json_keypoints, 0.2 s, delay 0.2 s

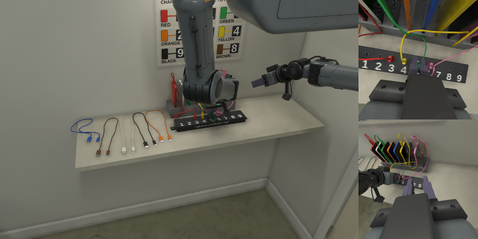R 364 -175 1004, 76 27 -59, 34 -94 0, 26. L 438 0 843, 50 -1 -86, 0 -100 1, 7. Base. Camera -553 434 1514, 80 -23 -56, -27 -96 1
{"right": {"points": [273.2, -207.2, 1074.8, 356.4, -152.9, 1003.8, 372.0, -196.2, 1003.9]}, "left": {"points": [378.0, 0.7, 947.3, 438.2, -13.8, 843.6, 438.3, 13.4, 843.4]}, "base": [0.0, 0.0, 0.000]}

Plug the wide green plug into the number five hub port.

{"right": {"points": [273.0, -207.1, 1075.0, 356.3, -152.8, 1003.9, 371.9, -196.1, 1004.0]}, "left": {"points": [376.9, 1.5, 936.9, 436.7, -9.1, 832.9, 436.8, 11.2, 832.8]}}
